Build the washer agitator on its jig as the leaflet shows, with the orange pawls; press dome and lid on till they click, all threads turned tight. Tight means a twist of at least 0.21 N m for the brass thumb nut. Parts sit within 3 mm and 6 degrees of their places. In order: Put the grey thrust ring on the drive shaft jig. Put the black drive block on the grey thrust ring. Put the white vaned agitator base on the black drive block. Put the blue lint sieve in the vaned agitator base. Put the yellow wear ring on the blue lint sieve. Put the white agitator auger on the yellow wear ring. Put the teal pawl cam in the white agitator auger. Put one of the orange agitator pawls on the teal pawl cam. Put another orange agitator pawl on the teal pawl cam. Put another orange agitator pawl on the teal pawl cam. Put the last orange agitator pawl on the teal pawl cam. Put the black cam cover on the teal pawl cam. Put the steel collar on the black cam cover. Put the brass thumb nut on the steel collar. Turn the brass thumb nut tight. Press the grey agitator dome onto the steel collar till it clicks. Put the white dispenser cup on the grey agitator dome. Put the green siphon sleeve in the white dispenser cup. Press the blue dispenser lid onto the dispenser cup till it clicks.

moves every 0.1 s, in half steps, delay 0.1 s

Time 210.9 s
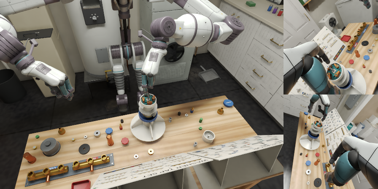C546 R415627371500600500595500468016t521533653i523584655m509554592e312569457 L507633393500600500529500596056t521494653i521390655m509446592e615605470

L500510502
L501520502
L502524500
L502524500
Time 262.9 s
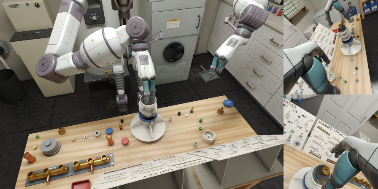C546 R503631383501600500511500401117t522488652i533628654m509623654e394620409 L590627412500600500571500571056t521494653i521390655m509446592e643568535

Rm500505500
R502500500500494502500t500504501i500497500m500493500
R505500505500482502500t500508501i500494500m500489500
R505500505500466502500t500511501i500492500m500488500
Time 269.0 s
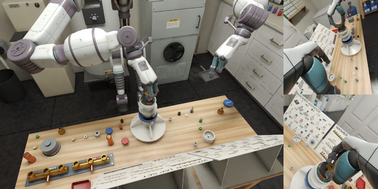C546 R504637384501600501539500408019t521539653i534579654m508579654e378602404 L590627412500600500571500571056t521494653i521390655m509446592e643568535

R502500500497534503500e544510488
hold
hold
hold
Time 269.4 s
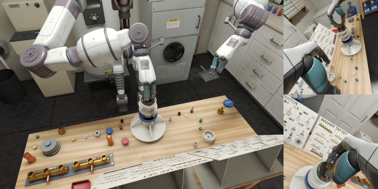C546 R504637384500600500511500401019t521539653i534579654m508579654e388605402 L590627412500600500571500571056t521494653i521390655m509446592e643568535

hold
R500498498500498500500t502511497i499494498m500495498
R502498500500494500500t501504499i499498499m500498499
R500498500500476500500t500499500i500501500m500501500
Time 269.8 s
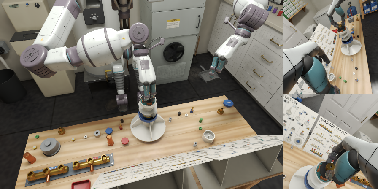C546 R504637384500600500512500401019t521539653i534579654m508579654e388605402 L590627412500600500571500571056t521494653i521390655m509446592e643568535

R498498500500456500500
R498500500500428500500t499499500i500501500m500501500e425464513
R498500500500406500500m500501500
R496498499500402498500t499498500i500503500m500503500
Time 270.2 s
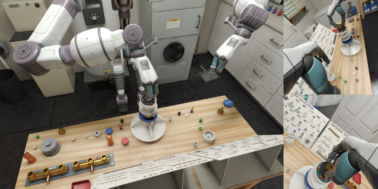C546 R504637384498600499550500414024t521536653i534581654m508580654e375598404 L590627412500600500571500571056t521494653i521390655m509446592e643568535

R496500499503406497500t499497500i500503500m500504500
R499498498503414497500i500503500m500502500
R500498498503420497500i500501500e475444492
R502500499503422497500t500499500e491418479
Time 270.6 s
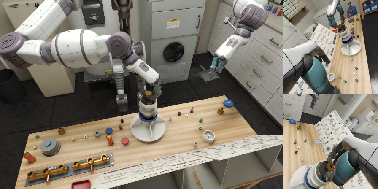C546 R504637384498600499590501457029t521534653i534584654m508584654e367592405 L590627412500600500571500571056t521494653i521390655m509446592e643568535

R501498496503426497500t501499500m501500500e506428477
R499498496502428499500
R500500500502428499500t501499500
R502500500502422499500t500499500
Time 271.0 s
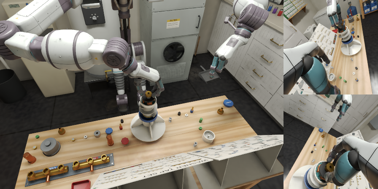C546 R504637384500600499598501517030t521533653i534584654m509583654e370581400 L590627412500600500571500571056t521494653i521390655m509446592e643568535

R500500498502414500500e566510475
R502500499502408500500
R504500499500400502500e597500465
R504502501500392502500
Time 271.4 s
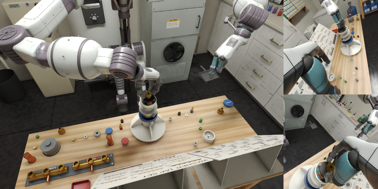C546 R504637383501600499575500566031t521532653i534584654m509584654e380583396 L590627412500600500571500571056t521494653i521390655m509446592e643568535

R504500501499390504500m500501500e616488470
R504498501501396504500t500503500i500498500m500499500
R502498500501416504500t500505500i500495500m500496500e586480484
R501502502499442504500
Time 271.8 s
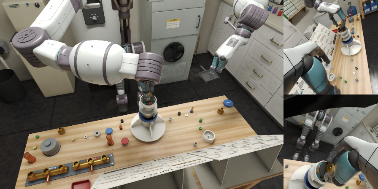C546 R504637383502600500507500600031t521532653i534584654m509584654e402581391 L590627412500600500571500571056t521494653i521390655m509446592e643568535

Rt500504500i500495500m500496500
R500498500500502502500t500499500i500495500m500499500
R498502500501528502500t500503499i499498500
R498502501501554502500t501510498i499497499m500497499e453508507
